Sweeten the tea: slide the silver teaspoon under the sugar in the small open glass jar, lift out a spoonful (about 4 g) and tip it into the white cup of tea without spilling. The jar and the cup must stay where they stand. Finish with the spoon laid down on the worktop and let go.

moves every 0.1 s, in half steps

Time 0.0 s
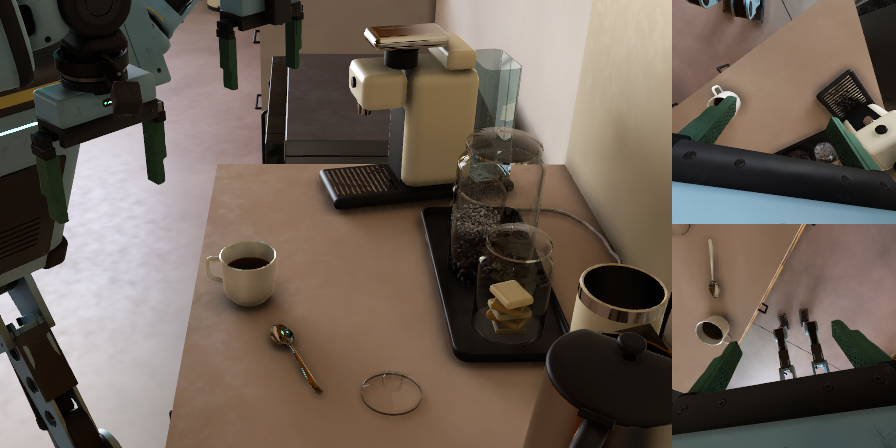C530 R443614450500600500432500427110e377573411 L476614546500600500568500573110e459578619

L500500500500500500460
L502502503496502501460
L505502511486506500460
L510504515478510500460e508574533
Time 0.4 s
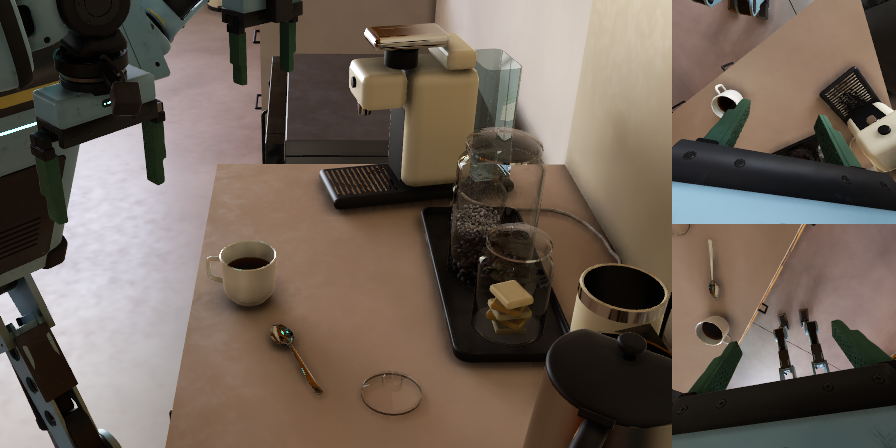C530 R443614450500600500432500427110e377573411 L477614547500600492570505571072e460583621

L513504516475514502460e494568535
L513502513474516500468e481556534
L514502510471518500500e470544531
L516500506471522500500
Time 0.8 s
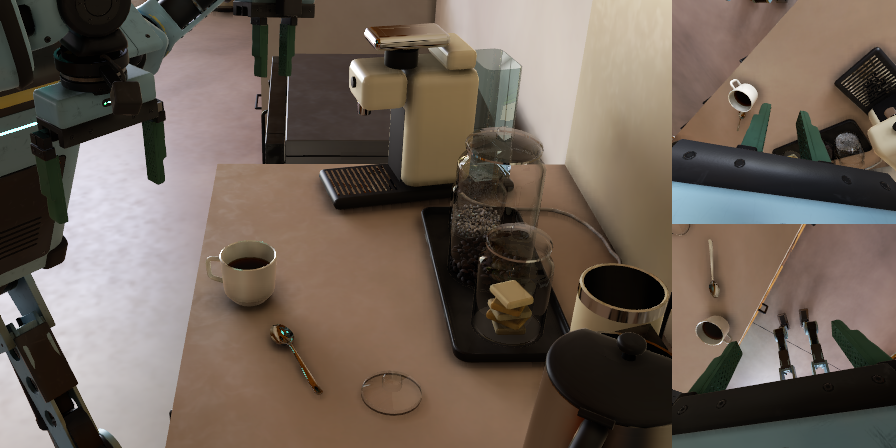C530 R443614450500600500432500427110e377573411 L479615550498597474577518561033e456596628

L519496500475524498500
L519492490478526495500
L521488477481528493500e528528491
L520482465489528490500e561534472
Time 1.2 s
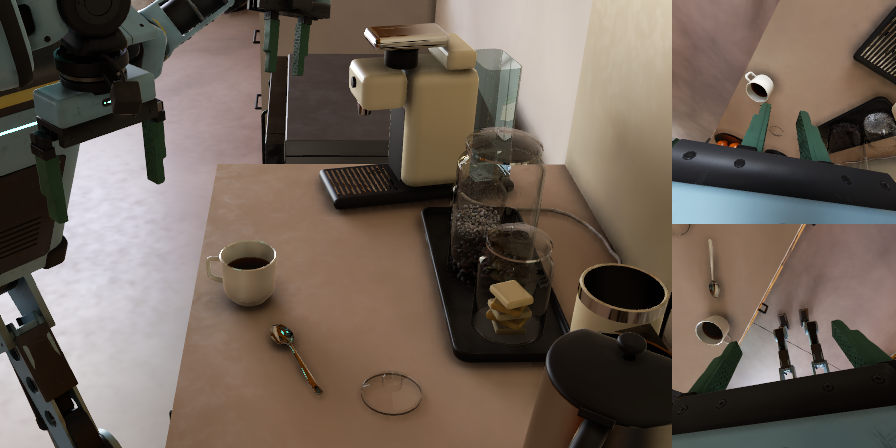C530 R442614450500600500432500427110e377573411 L484613547493590457589524537033e456602630

L516480459500524488500
L509480456508520487500
L505484463508514490500
L502488475507506493500
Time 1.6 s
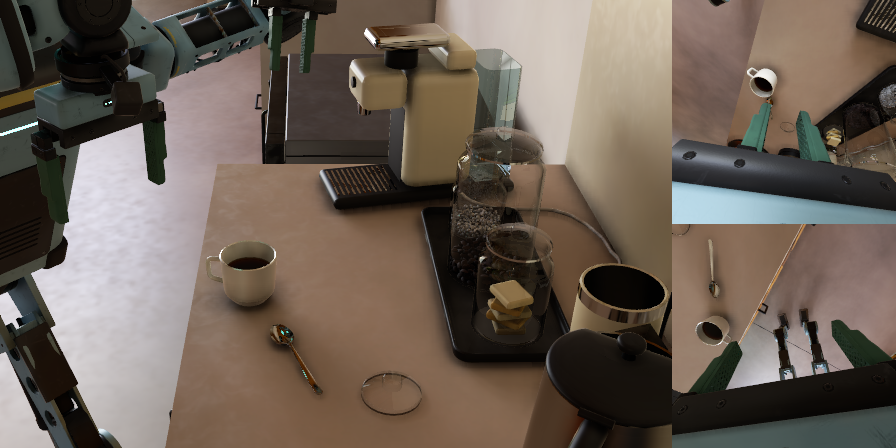C530 R443614450500600500432500427110e377573412 L486609539495592462595516526033e477611616

L501490483507502496500e555522442
Re500500500 L500492486507502496500e527500465
Re500502500 L498494487507502496500e514484481
Re500502500 L497494485508502495500e511478483
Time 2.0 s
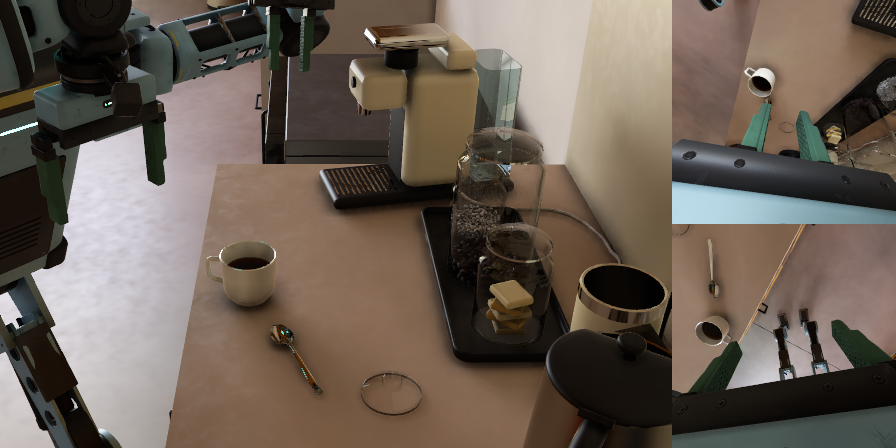C530 R443614450500600500432500427110e377573411 L486607535498595467596511525033e485612606

Re501498502 L496492483509502496500e510468482
L494492480511500495500e507464481
L496492479513498494500e507462481
L495492477513498494500e508460476
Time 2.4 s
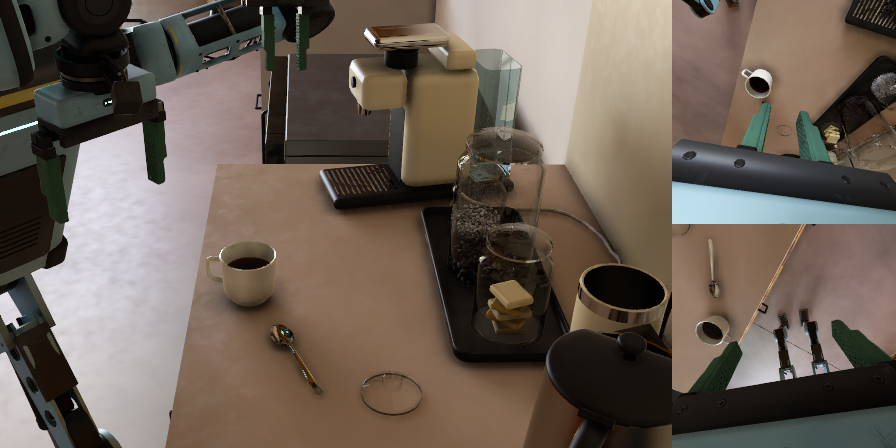C530 R443614450500600500432500427110e377573412 L485606532501597475596506526033e487605602

L490494463517496493500e511446459
L483496444526490492500e515424432
L481506427530484495500e520426413
L484520417528482499500e520444403
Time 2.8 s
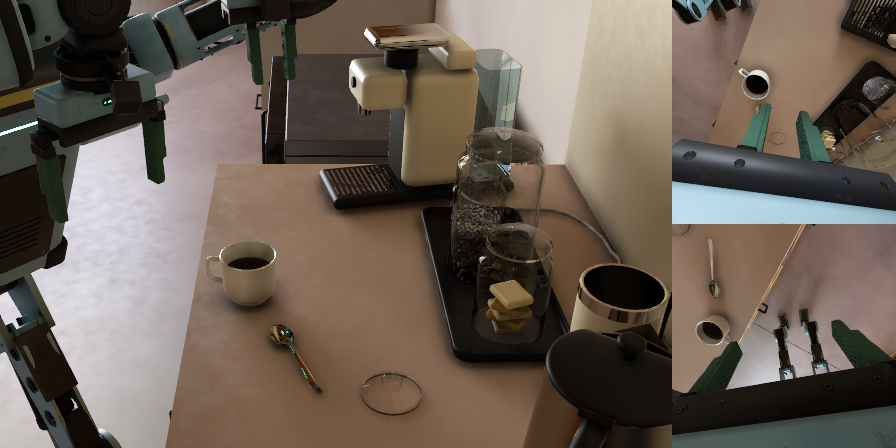C530 R442614450500600500432500427110e377573412 L482606518506600496594495535033e490590588

L492536415521482503500
L497546416516484506500
L504552418513486508500
L508556421511488510500
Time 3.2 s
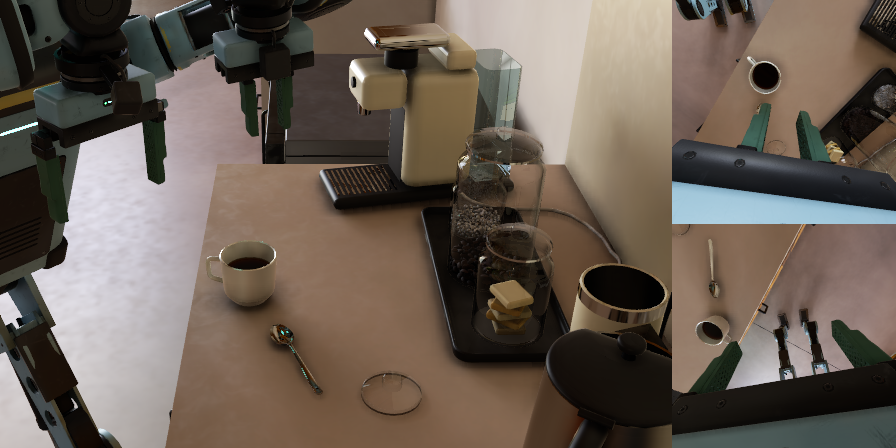C530 R443614450500600500432500427110e377573412 L481614501502600508590495544033e494586567

L510558424511492510500e503494428
L515558428510494508500e498492432
L518560429508494509500e499506426
L519566427509496511500
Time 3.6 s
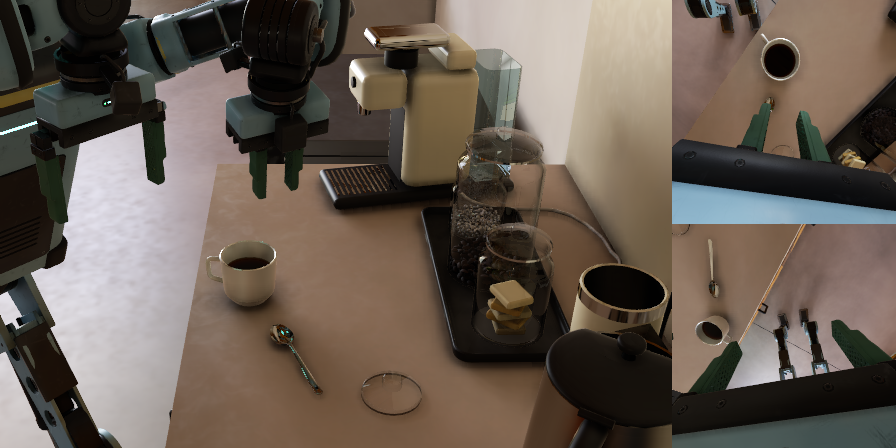C530 R442614450500600500432500427110e377573411 L485629483493598518587497549033e494586551

L521568426511498510500
L523568430511498510500
L524568434511500510500
L525568436513502508500
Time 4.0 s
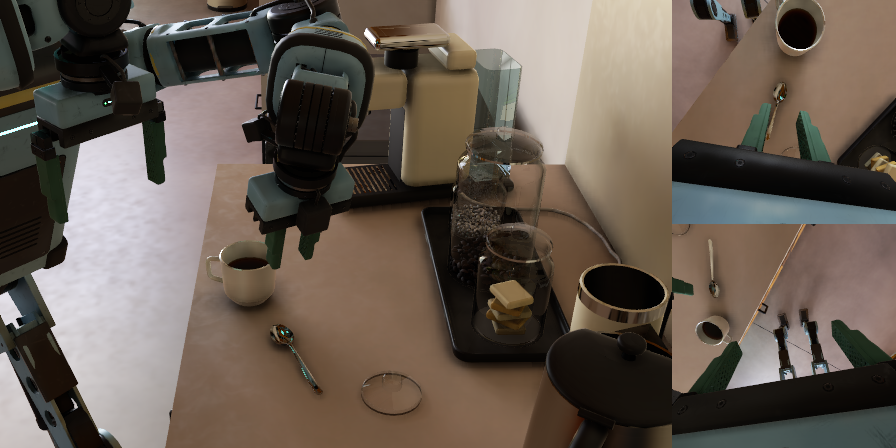C530 R443614450500600500432500427110e377573412 L490644468485595527587499550033e493594532

L525568440513502508500
L527568442514502510500e461544408
L524560449513502508500
L519550456511504505500
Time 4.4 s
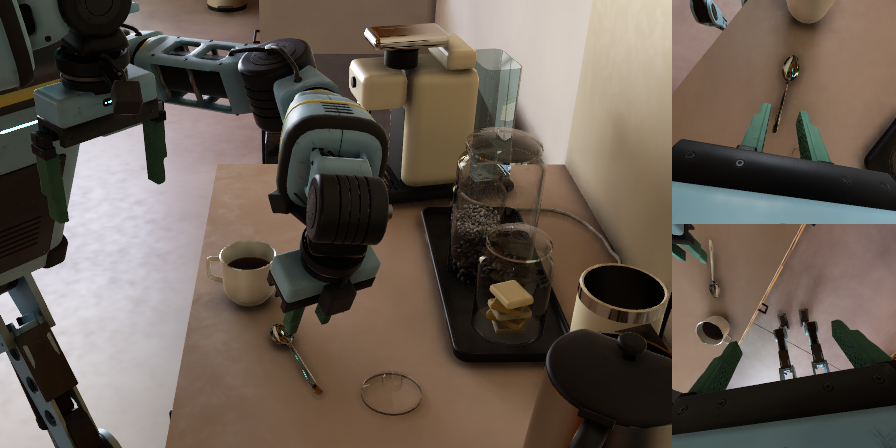C530 R443614450500600500432500427110e377572412 L495656457480591536587500549033e485604511

L516540470508504504500
L513528480505502504500
L508514490
L502504496
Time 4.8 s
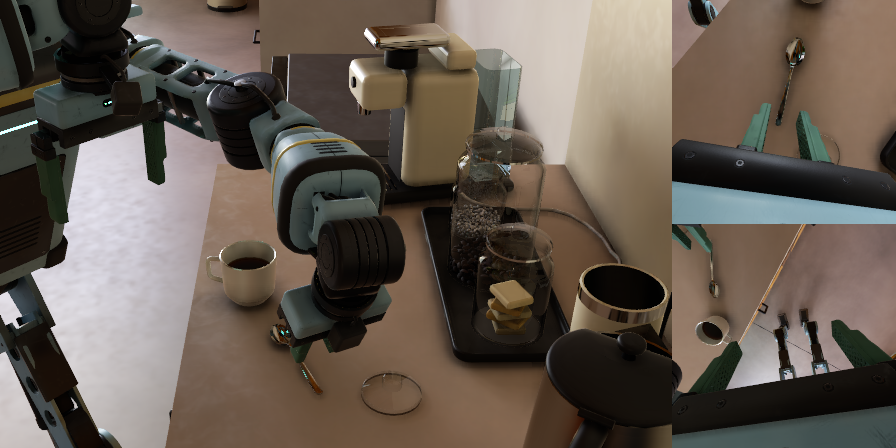C530 R443614450500600500432500427110e377572412 L498663452478589540588500548033e476611499

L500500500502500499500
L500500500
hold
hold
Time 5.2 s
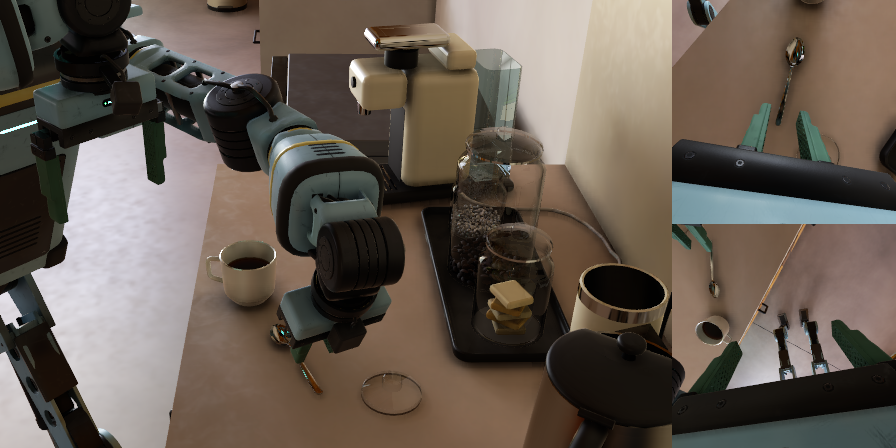C530 R443614450500600500432500427110e377572411 L498663452478589541588500548033e475612498

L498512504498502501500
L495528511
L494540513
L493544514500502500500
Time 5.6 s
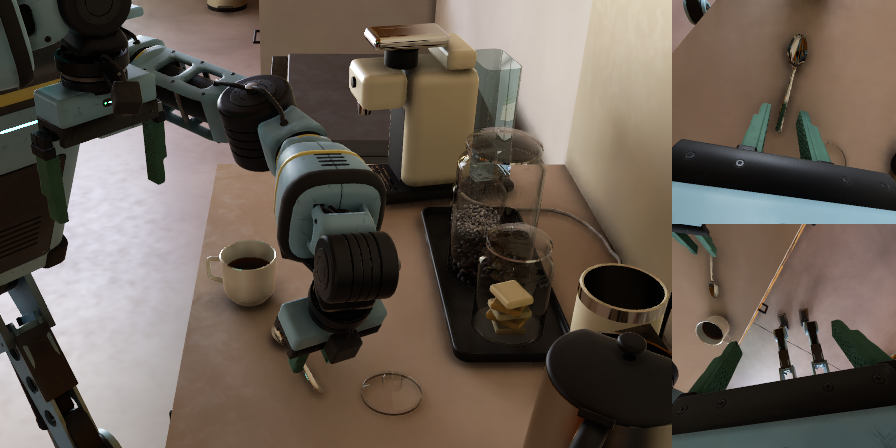C530 R443614450500600500432500427110e377572411 L497668454478589540588500547033e479613502

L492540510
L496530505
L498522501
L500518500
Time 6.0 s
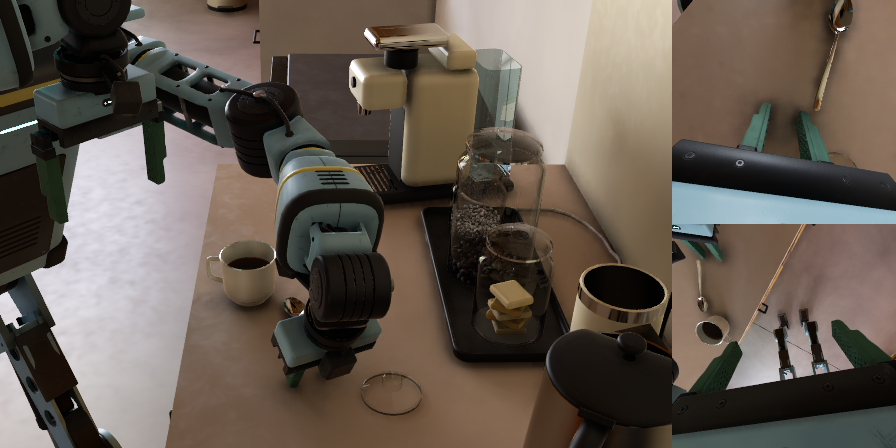C530 R443614450500600500432500427110e377572411 L496675455478589541589500546033e481617504

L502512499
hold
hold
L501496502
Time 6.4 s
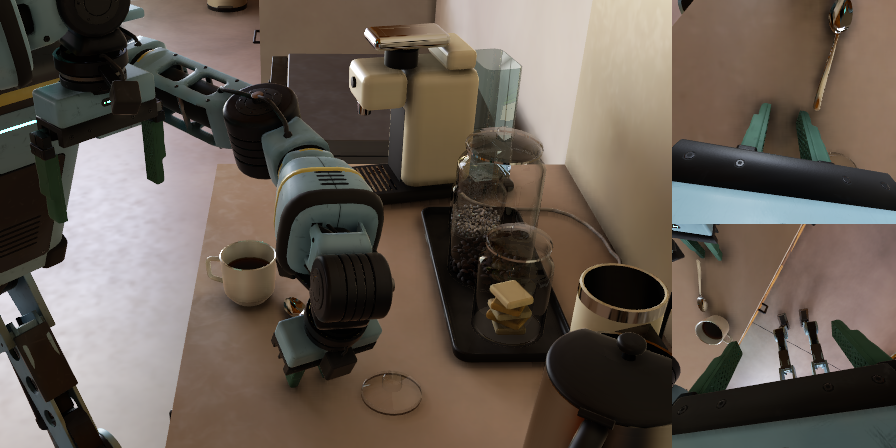C530 R442614450500600500432500427110e377572411 L496675455478589541589500546033e480617503

L503482505
L505466516503502501500e512474518
L506464532506504501500e518468524
L509476549507504503500
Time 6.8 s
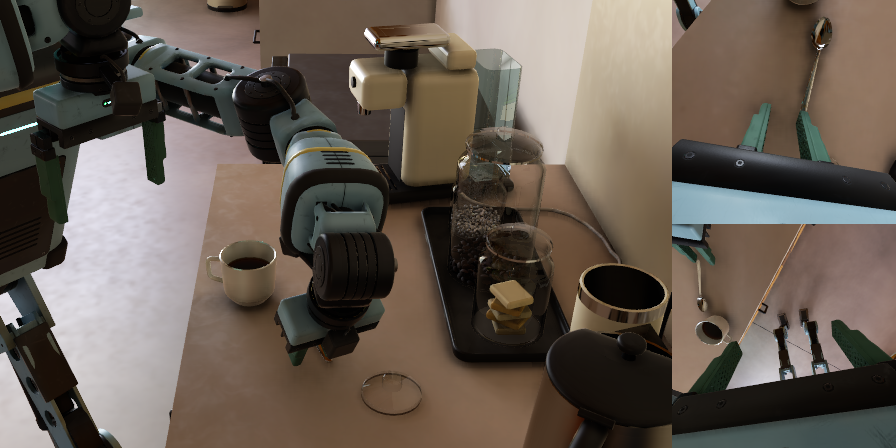C530 R443614450500600500432500427110e377573411 L497670459479588543589500545033e483613507

L512492559508504504500
L510512551508506504500
L507522536
L502526518503502501500
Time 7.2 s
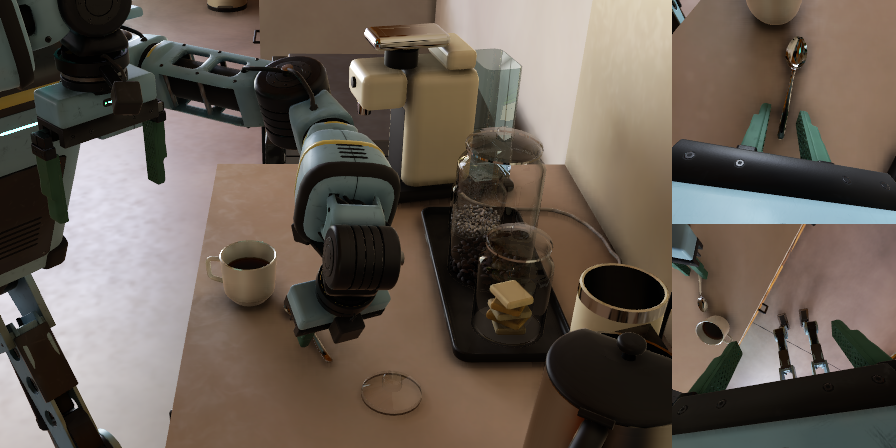C530 R443614450500600500432500427110e377573412 L499671469478585547591500542033e489612516

L502524506
L500520500
L500512500
L500506500
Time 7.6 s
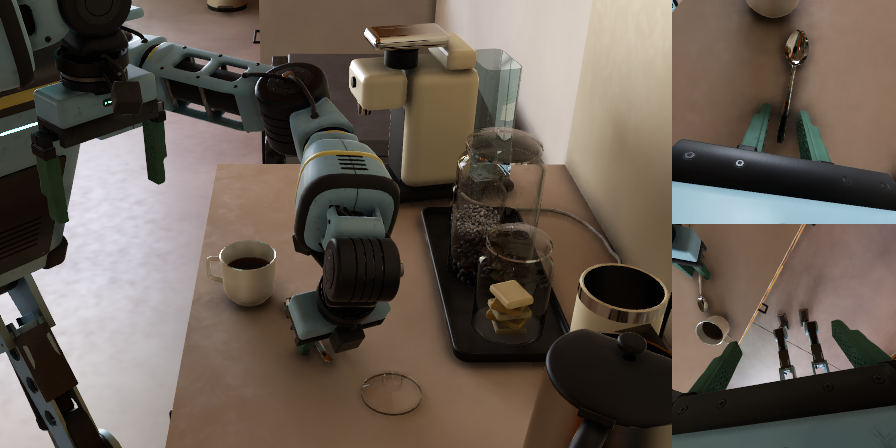C530 R443614450500600500432500427110e377573412 L499675470478585548591500542032e489614516

hold
hold
hold
L500504500500500500468
hold
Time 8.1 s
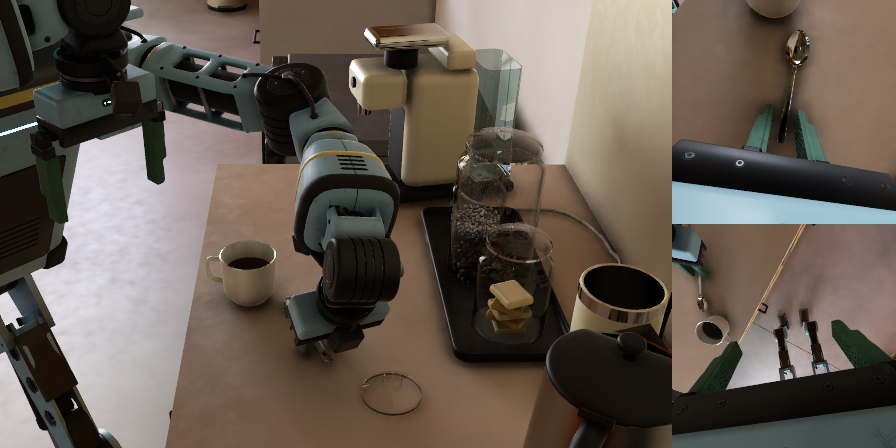C530 R442614450500600500432500427110e377573412 L498675470478585548591500542019e489615516

hold
hold
hold
hold
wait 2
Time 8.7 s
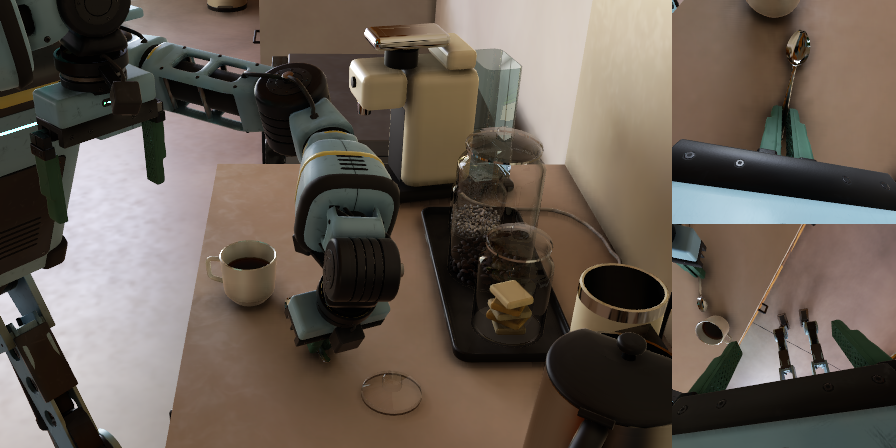C530 R442614450500600500432500427110e377573411 L499675470478585548591500542007e489615516

L501490502500500500509
L499476503
L497460507500500500509e503466508
L495450511e502452511
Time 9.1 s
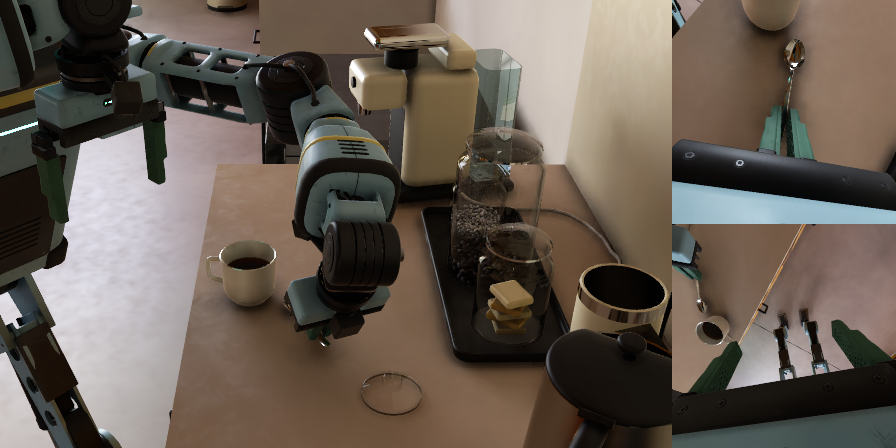C530 R443614450500600500432500427110e377573412 L498670471478585548591500542008e489611517

L493448514500500500509e503450519
L492452520e503448522
L491454523499498498500
L489456527
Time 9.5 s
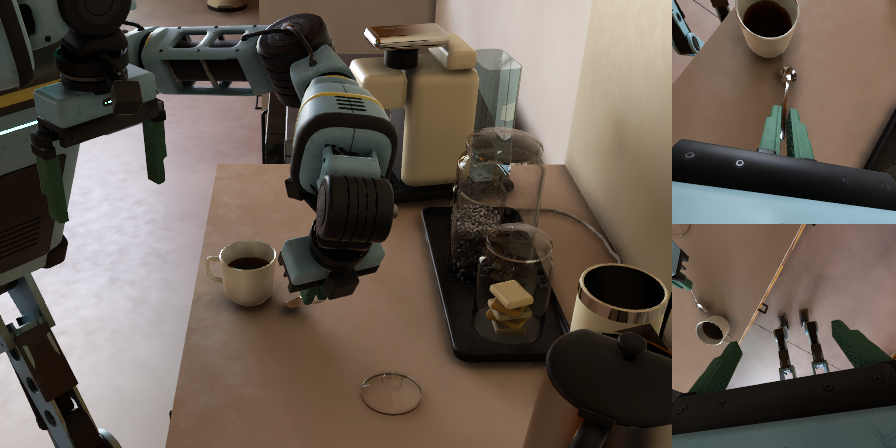C530 R443614450500600500432500427110e377572412 L496658475479586547591499542009e490600522

L486462533497500499500
L486464533
L486472530498500501500
L489480524
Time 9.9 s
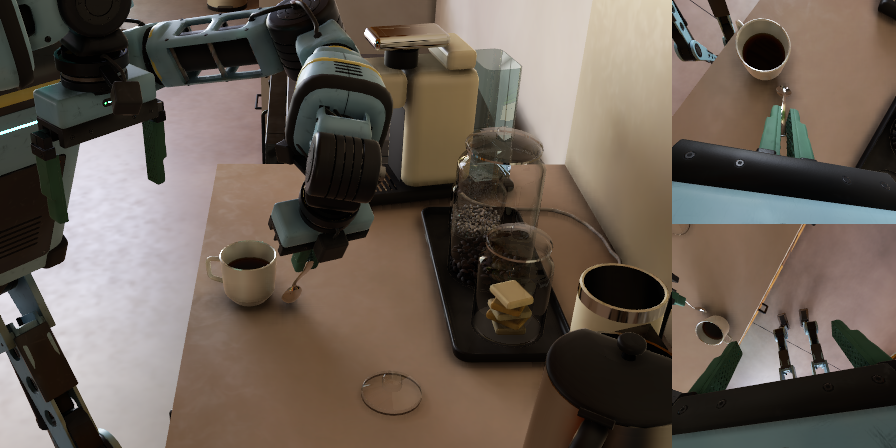C530 R443614450500600500432500427110e377573411 L493651482479586546591500542008e493595531

L494490513500500500500
L498496504
hold
hold
L500500500500500500490
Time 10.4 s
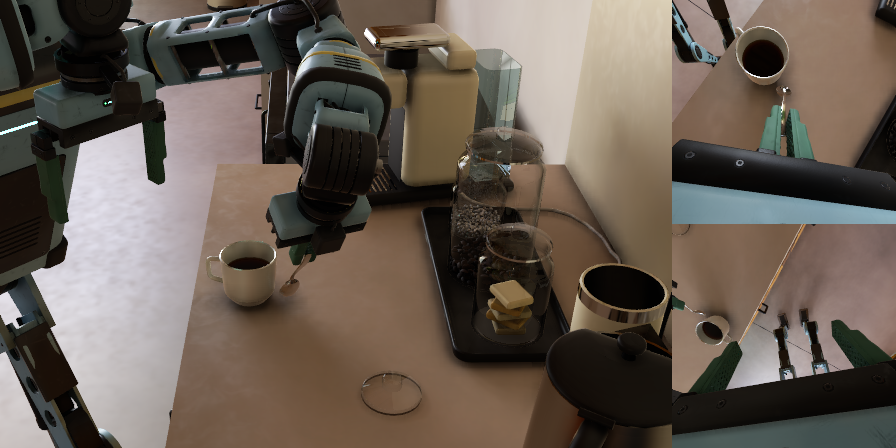C530 R443614450500600500432500427110e377573411 L493651483479586546591500542008e493594534

hold
hold
hold
hold
R500494500e503506498 L500494500
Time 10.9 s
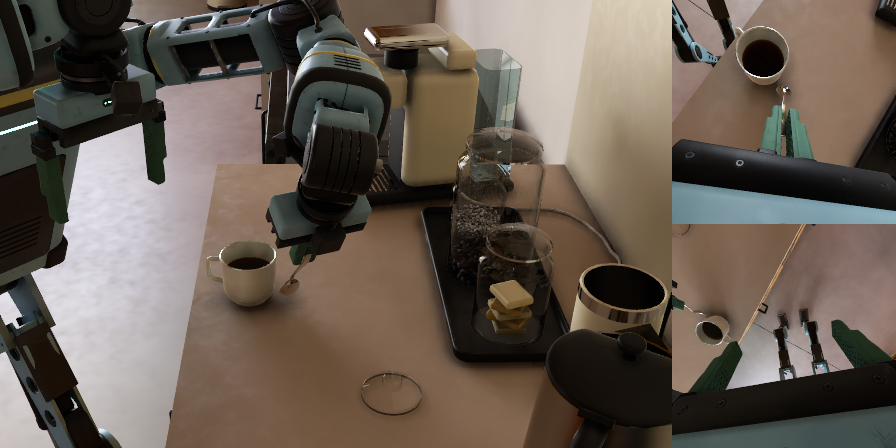C530 R443614450500600500432500427110e377573411 L493651483479586546591500542007e494594534

R498480501e510510493 L499480498499500498500e506516506
R498464501499500498500e511504495 L499460498e507518507
R498448501e510492501 L503448501497500499500e500492507
R497448502497500499500e509486506 L500448500e491468504
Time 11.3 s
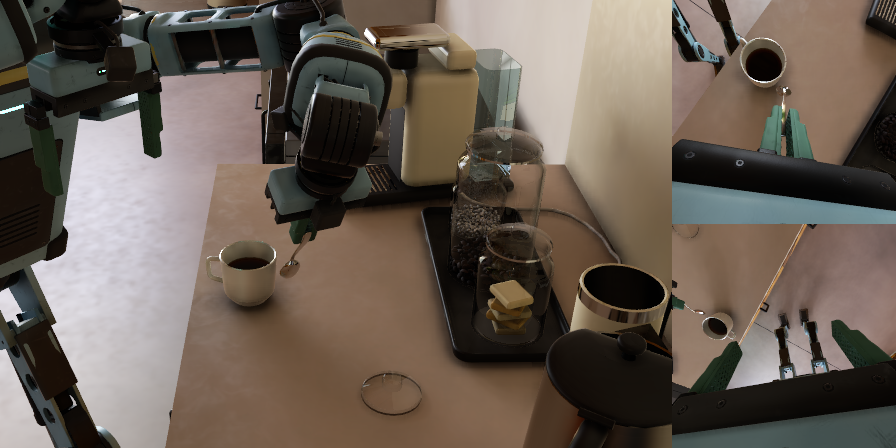C530 R442604450501600499432500427110e379573411 L493641484480587544591500542007e494595535

R498452501e503476508 L499452498499500498500e486456500
R497460499e498472508 L498458501e483456499
R500456500e494466513 L500454500e480450499
R500464500500500500500e494470513 L500464500e479456497
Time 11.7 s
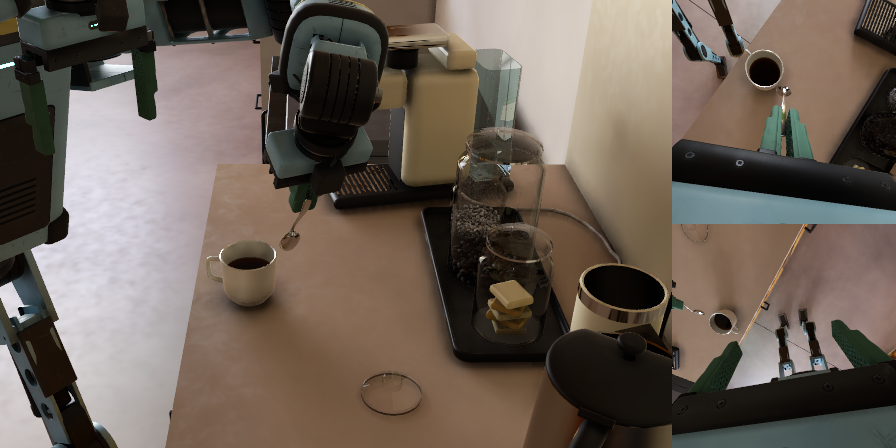C530 R442595451501600498432499427110e379566414 L493631483480588544591499542007e490584535

R500468500e493474514 L498470501e478464495
R502468499e493474519 L500468500e472462494
R503478498501500502500e493480522 L502480499e466464489
R504500495502500503500e497498517 L502502499502500503500e471482485
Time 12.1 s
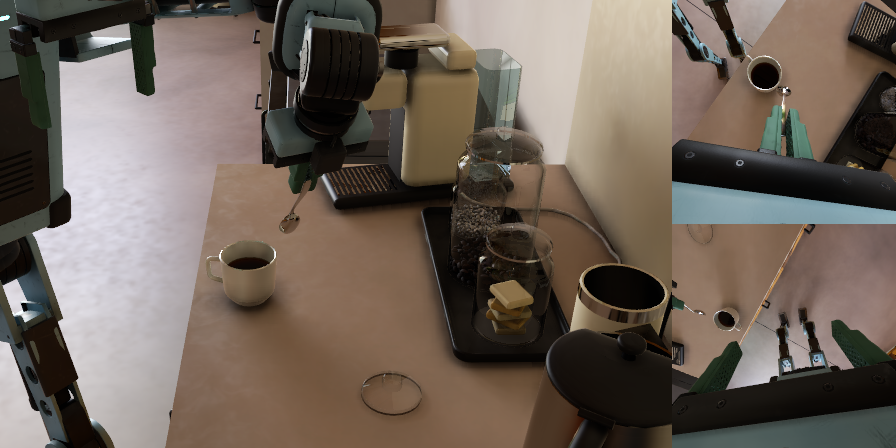C530 R442588450501600499432500427110e377561418 L493625484480587544591500542007e484576533

R504512495502500503500 L499512498
L500512500
L502498499
hold
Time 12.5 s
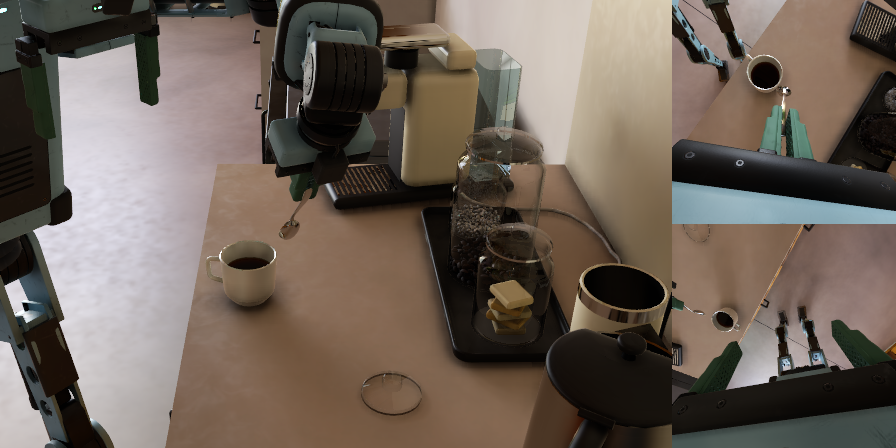C530 R443591450499600500432499427110e378562418 L493627483479587545591500542007e483576532

hold
L505488504503506501500e496486498
R502498499 L515474512506518501500e491466494
L525460524508530502500e486448497
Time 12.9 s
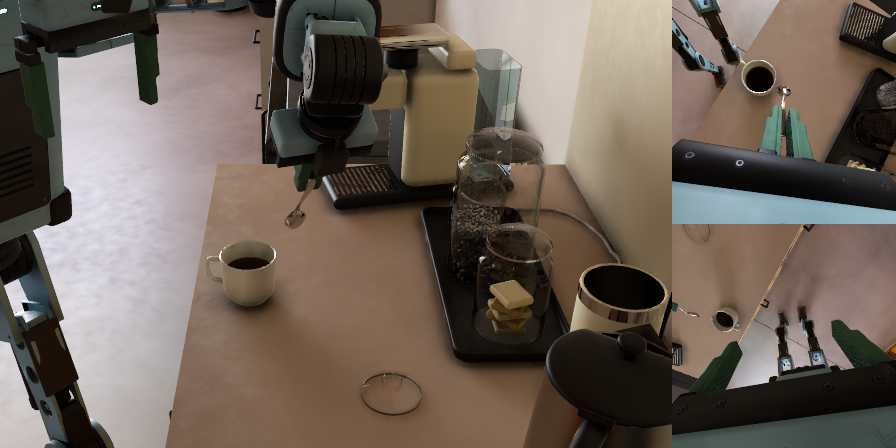C530 R443590450499600499432499427110e378562418 L495623485482585549594500533007e482573531

L532448534509542503500e481436503
L535454546511550502500e487444513
L537466552512552500500e500460529
L537482557513550498500e509474542
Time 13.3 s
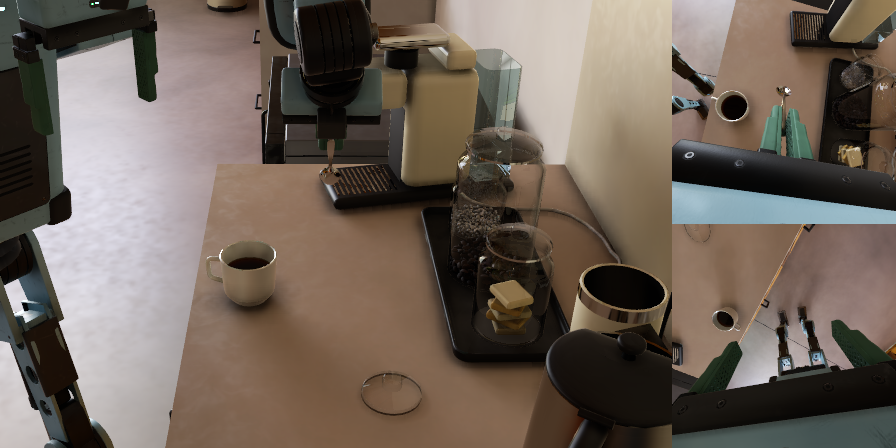C530 R442590450500600499432499427110e377562419 L502615495502581559600500497007e480561535

L537488560513550498500e511478550
L535486561512550500500e510476558
L532488560511550498500
L532494560511550495500
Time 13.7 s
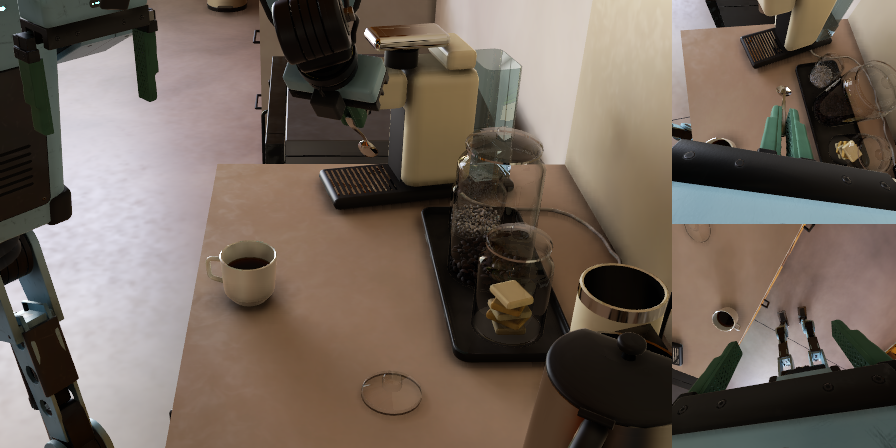C530 R442590450500600499432499427110e377562419 L510613509527575560592500460007e482557547

L534498559511550495500
L536496558508550495500
L537496560508550495500
L538496559506550494500e499498597
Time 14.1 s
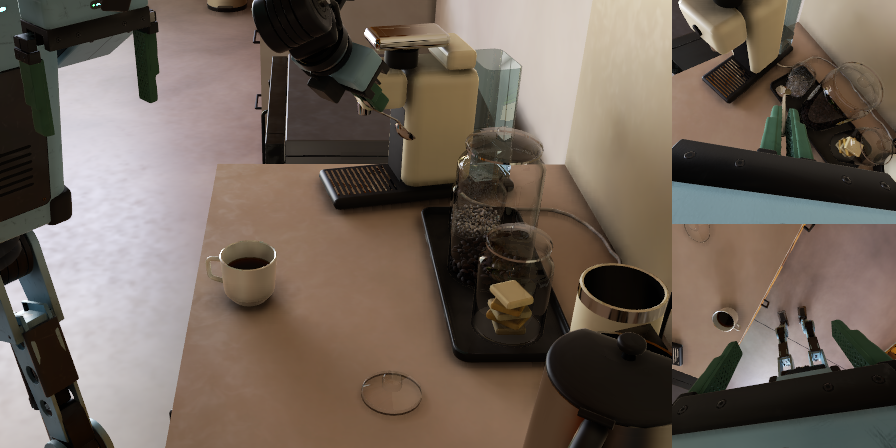C530 R443590450500600499432499427110e377562419 L517613520549570552573500432007e484555566

L542498556502552496500e494506607
L547502553501550502500e494530619
L552506550497548507500e495564623
L554512546494542513500e491578611
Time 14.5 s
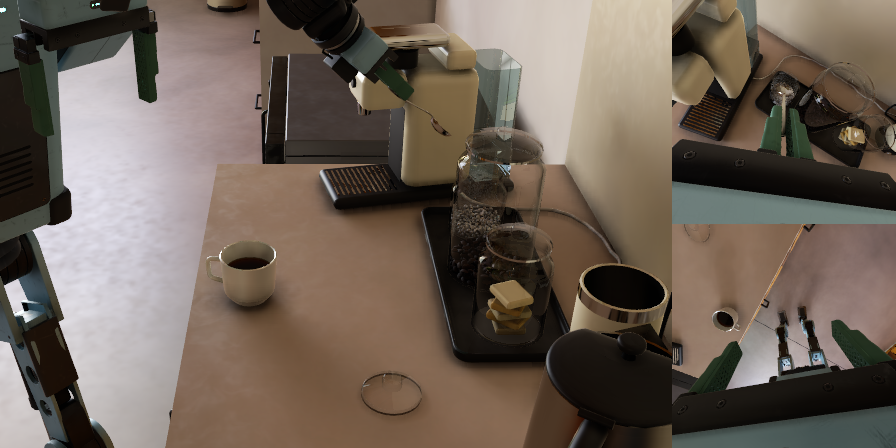C530 R443590450500600499432499427110e378562418 L527613532564571530542500409007e483562591

L557512536493536519500e488574584
L559514528493528526500
L558518527494524530500
L550518522494520528500
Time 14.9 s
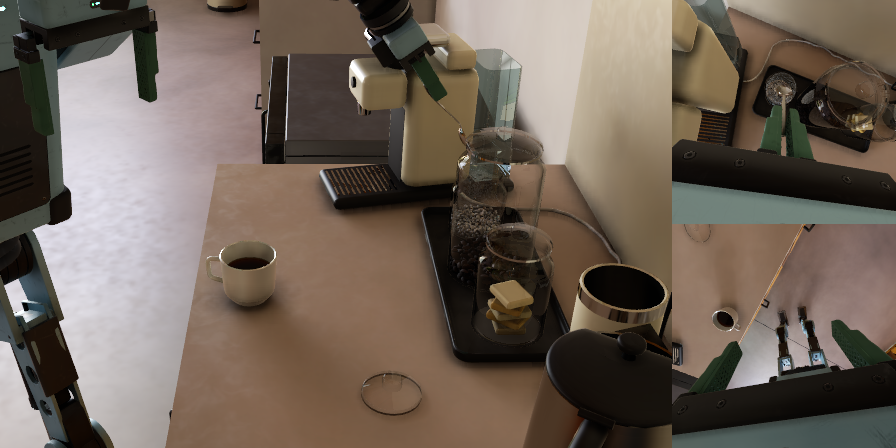C530 R443590450500600499432499427110e377562419 L540617540554583511520500402007e480573604

L539512515496514519500
L523506509499510513500
hold
L500498500
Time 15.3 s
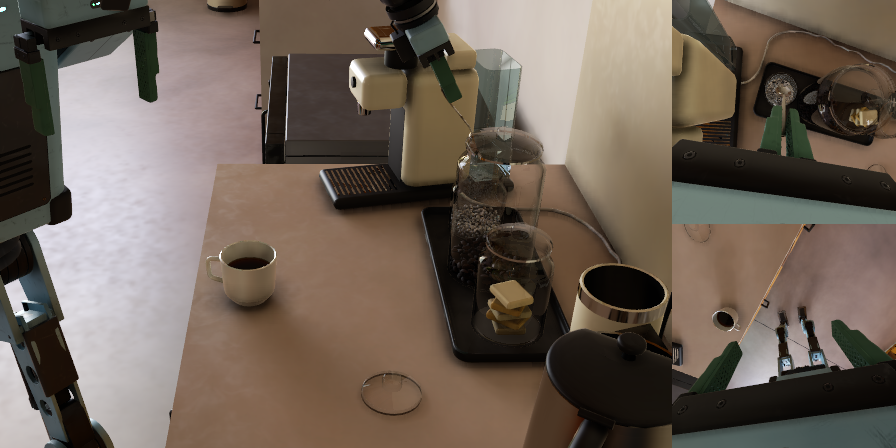C530 R443590450500600499432499427110e377562419 L545619542546589506512500401007e480574604

hold
hold
L503508501499500503500
L503522501499500506500
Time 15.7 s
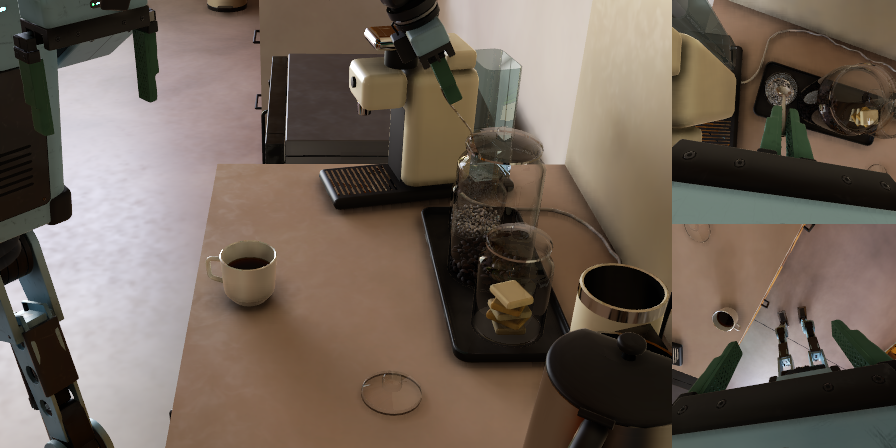C530 R443590450500600499432499427110e377562419 L545619542545589505512500401007e481574604

L506538501499500510500
L508548502500500514500
L511554502498500516500
L513556501497500517500
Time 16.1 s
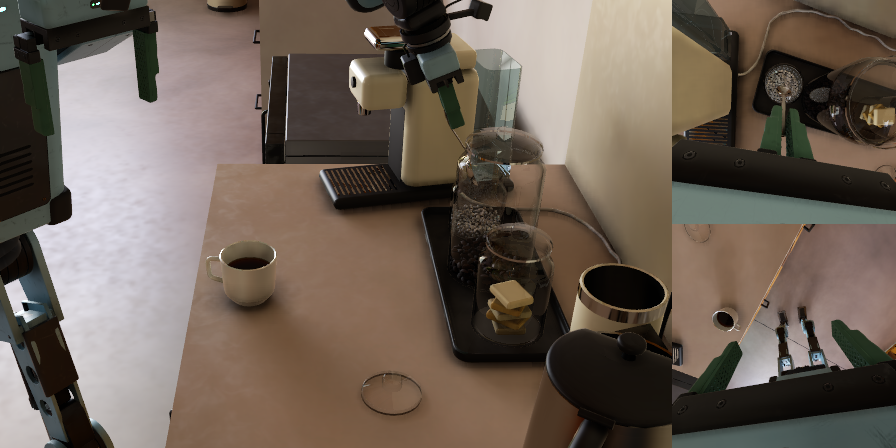C530 R443590450500600499432499427110e377562419 L547631542535594504512500401007e482576602

L516556502498500516500
L517552503499500513500
L516544502498500508500
L512532500499500506500
